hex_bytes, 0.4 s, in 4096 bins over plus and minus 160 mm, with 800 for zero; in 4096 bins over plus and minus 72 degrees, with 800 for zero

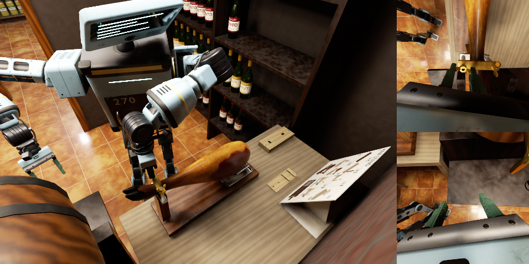R -594 767 504, 39 85 -35, -66 -1 -75, 75. L -163 629 445, 2 100 1, 36 0 -93, 32. Base. Camera 942, 1 70 71, 100 -1 0

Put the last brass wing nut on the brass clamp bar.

80080080080080080051C7FB805807800800800FFF800800800
